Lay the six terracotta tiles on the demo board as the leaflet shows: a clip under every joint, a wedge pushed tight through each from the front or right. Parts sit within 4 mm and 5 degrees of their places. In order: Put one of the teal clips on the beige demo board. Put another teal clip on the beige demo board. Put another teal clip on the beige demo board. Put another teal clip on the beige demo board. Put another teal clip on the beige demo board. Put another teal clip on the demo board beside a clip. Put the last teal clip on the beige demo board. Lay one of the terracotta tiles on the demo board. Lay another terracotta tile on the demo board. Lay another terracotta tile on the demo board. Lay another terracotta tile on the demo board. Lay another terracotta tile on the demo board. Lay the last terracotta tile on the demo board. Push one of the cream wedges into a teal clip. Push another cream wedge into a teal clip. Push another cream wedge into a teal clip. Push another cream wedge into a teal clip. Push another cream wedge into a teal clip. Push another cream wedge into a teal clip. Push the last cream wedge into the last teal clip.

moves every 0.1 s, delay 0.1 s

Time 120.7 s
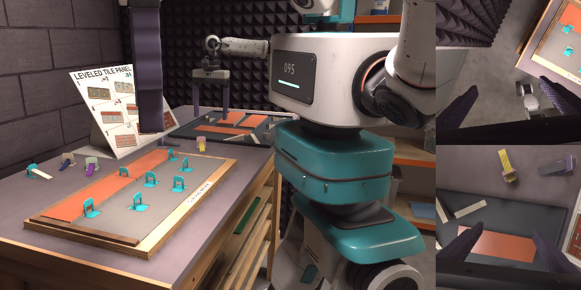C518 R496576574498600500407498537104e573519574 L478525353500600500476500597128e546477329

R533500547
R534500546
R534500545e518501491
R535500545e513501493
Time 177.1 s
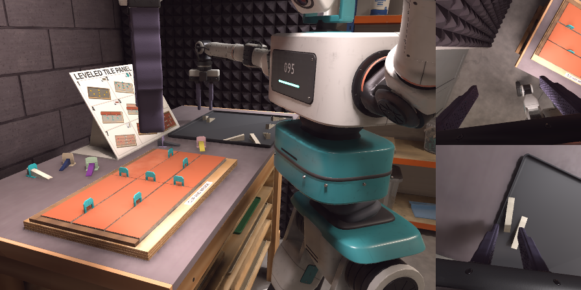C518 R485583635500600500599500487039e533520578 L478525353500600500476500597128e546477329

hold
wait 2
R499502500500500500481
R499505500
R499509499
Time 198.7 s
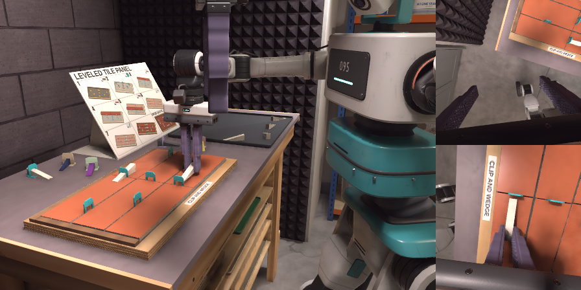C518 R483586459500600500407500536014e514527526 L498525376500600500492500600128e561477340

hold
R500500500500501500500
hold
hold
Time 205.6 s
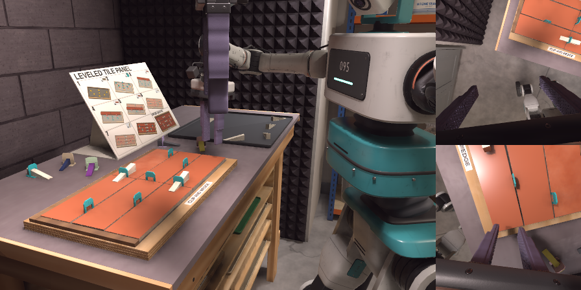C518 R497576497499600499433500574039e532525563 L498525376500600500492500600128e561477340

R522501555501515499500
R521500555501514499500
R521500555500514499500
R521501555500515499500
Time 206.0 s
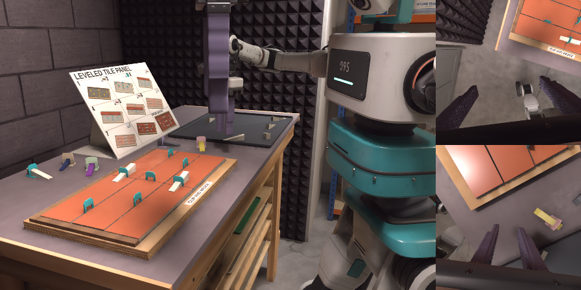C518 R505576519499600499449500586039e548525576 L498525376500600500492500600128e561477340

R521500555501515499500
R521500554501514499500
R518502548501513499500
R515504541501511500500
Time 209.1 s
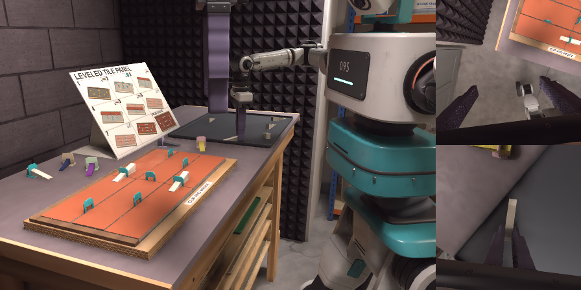C518 R519593555499600500480500598014e587521588 L498525376500600500492500600128e561477340

R500496500
R500491500
R500483500
R500475500
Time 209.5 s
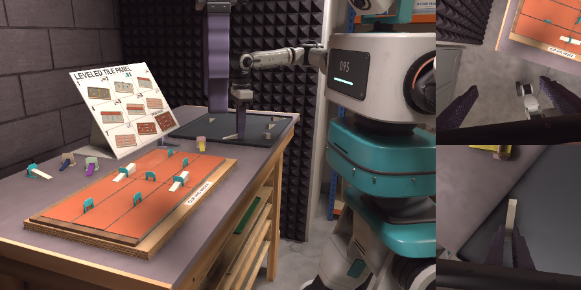C518 R519590555499600500481500598014e587521588 L498525376500600500492500600128e561477340

R500472500
R500474500
R500481500500500499500
R500488500
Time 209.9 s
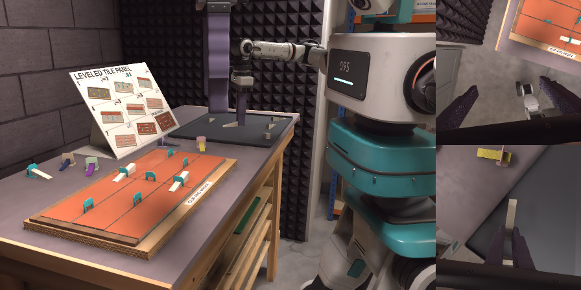C518 R519578555499600500481500598014e587520588 L498525376500600500492500600128e561477340

R500495500
hold
hold
R497500495500499500500
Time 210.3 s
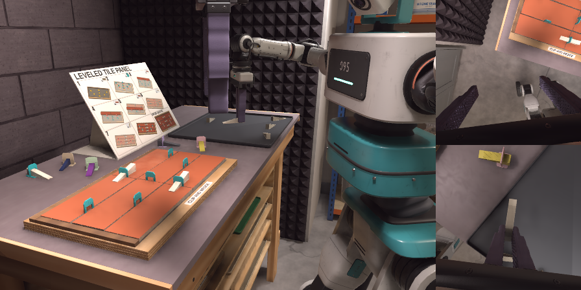C518 R519577555500600500481500598014e586521588 L498525376500600500492500600128e561477340

R493500489500497500500
R487500480500493500500
R482501470500490500500
R476501460500488500500e453506491
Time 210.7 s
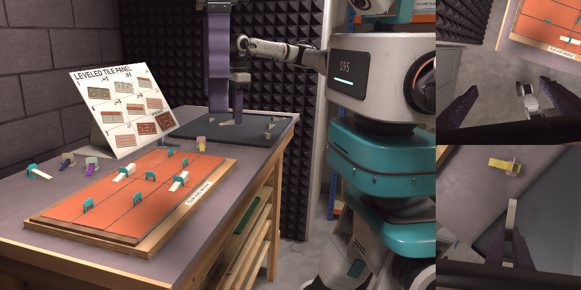C518 R514577546500600500471500596014e576523587 L498525376500600500492500600128e561477340

R471500453500485500500e446505485
R469499451500484501500e445505479
R469500450500484501500e446503474
R470500450500484501500
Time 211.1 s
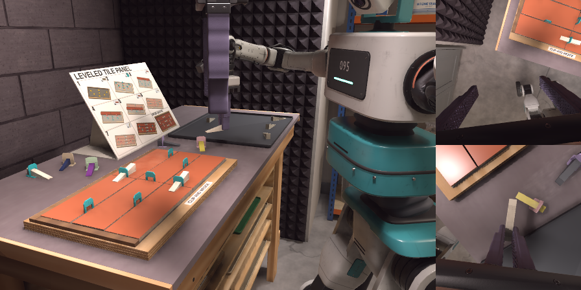C518 R501577525500600500449500586014e551525578 L498525376500600500492500600128e561478340

R470499450499484501500
R469500450499484501500
R469500450500484501500
R469500450500484501500
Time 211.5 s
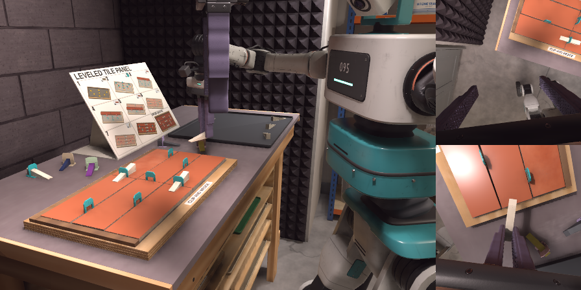C518 R487576502500600501429500571014e531525560 L498525376500600500492500600128e561478340

R469500450499484501500
R469500450499484501500
R469500451499484501500
R472500455499485501500
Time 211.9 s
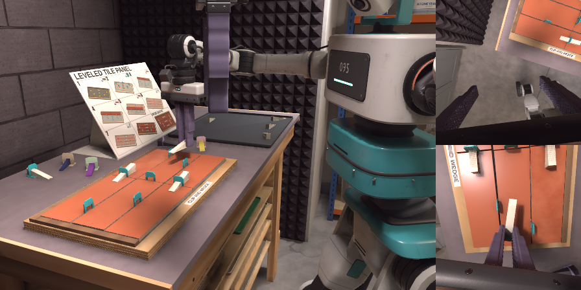C518 R473576480501600500414501551014e517524538 L498525376500600500492500600128e561478340

R476501462500488501500
R481503472500491502500
R487507481499494502500
R493514491499497501500
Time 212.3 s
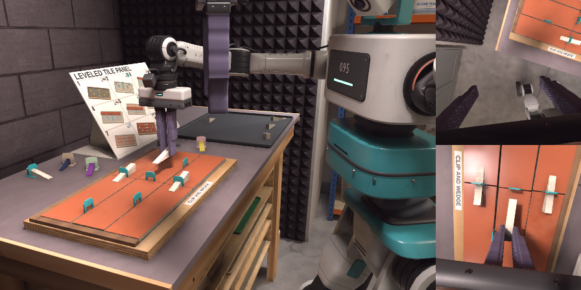C518 R465577467500600501408500539014e514523524 L498525376500600500492500600128e561478340

R497520497
R499517499
R500512500
hold
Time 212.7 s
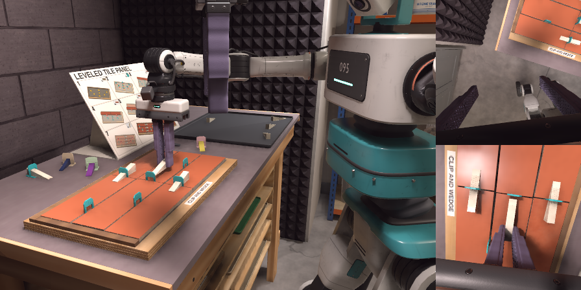C518 R464585466500600500407500537014e513526522 L498525376500600500492500600128e561478340

R500501501
hold
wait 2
R500501499
R499502498500499499500
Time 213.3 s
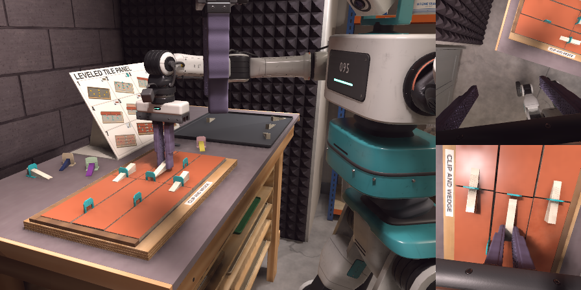C518 R464585466500600500407500537014e513527522 L498525376500600500492500600128e561478340

R498502497
R498500496500500500500
R498500496
R498500495
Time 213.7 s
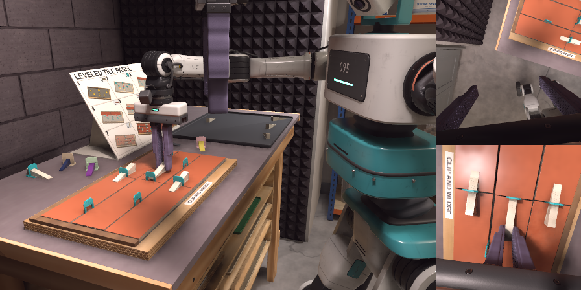C518 R463586464500600500407500537014e513527520 L498525376500600500492500600128e561478340

R498500495
R498500495
R498500495
R498500495
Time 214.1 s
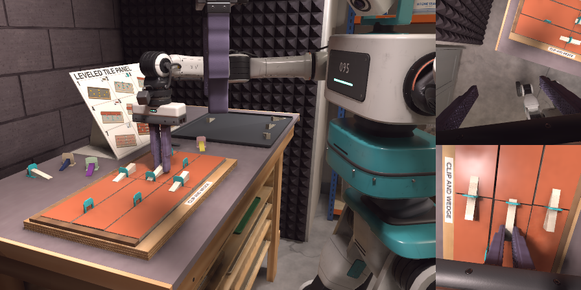C518 R462586462500600500407500537014e513526517 L498525376500600500492500600128e561478340

R498500495
R498501495
R498501495
R498501495
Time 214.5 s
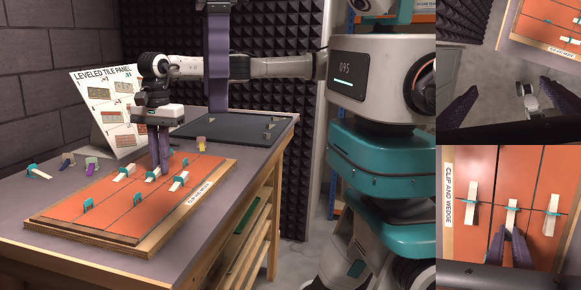C518 R462586460500600500407500537014e513526514 L498525376500600500492500600128e561478340

R498501495
R498501495
R498501495
R498500495
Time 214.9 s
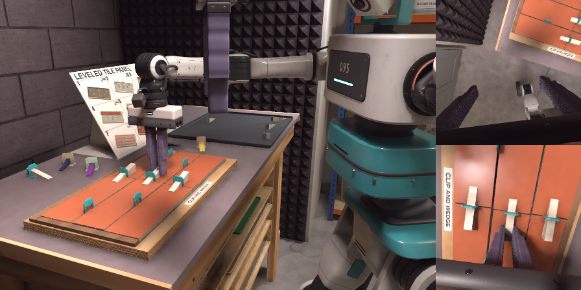C518 R461587458500600500407500536014e513526512 L498525376500600500492500600128e561478340

R498500495
R498501495499500501500
R498501496
R499501496
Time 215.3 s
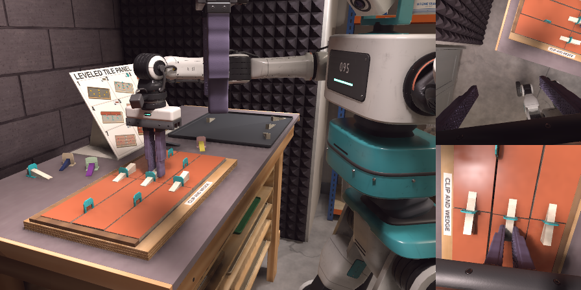C518 R460587456500600499407500537014e513526509 L498525376500600500492500600128e561478340

R498501495
R498501494
R498501493
R497501492
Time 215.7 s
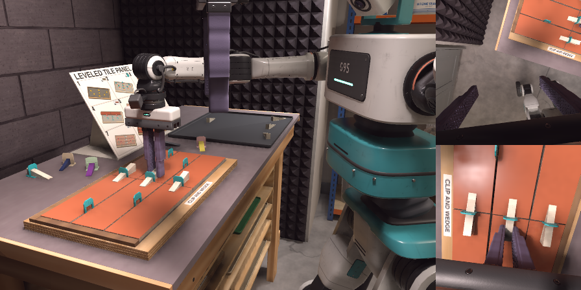C518 R460587455500600500407500537014e513526508 L498525376500600500492500600128e561478340

R499501499500500500500
R500501499
hold
hold
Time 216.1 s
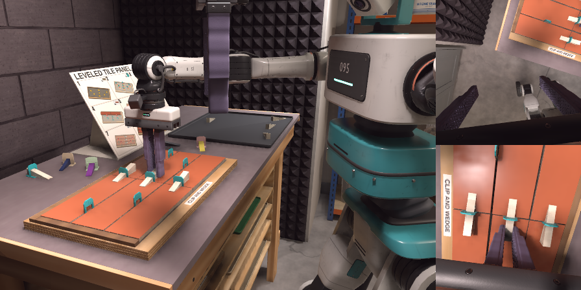C518 R460587455500600500407500537014e512526508 L498525376500600500492500600128e561478340

hold
hold
R500500500
hold
hold
hold
R500500500500500500518
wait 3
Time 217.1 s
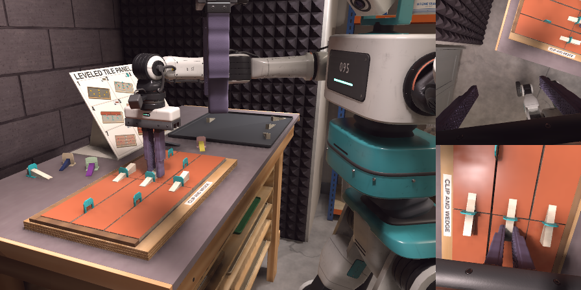C518 R460587455500600500407500537030e513526508 L498525376500600500492500600128e561478340

hold
hold
R500496499
R500490499499500500500
R502482502499502500500
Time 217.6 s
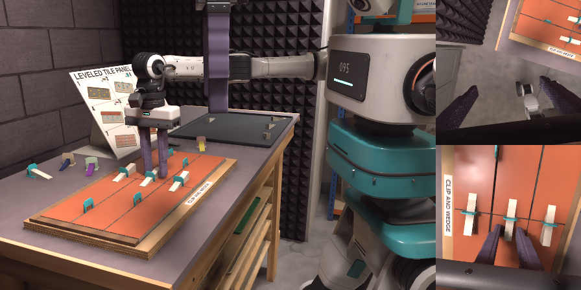C518 R460585455500600499407500537032e512525508 L498525376500600500492500600128e561478340

R505477507500505500503
R512481514500510500500
R518489522500516500507
R525495532500523499500
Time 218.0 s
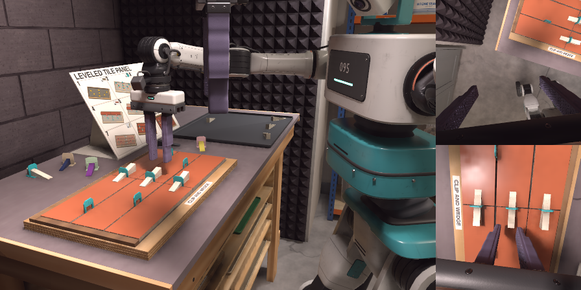C518 R463577460499600499412500547037e513522514 L498525376500600500492500600128e561478340

R532499539500529499500
R535501543500532499500
R536501545500533498500
R537500545500533498500
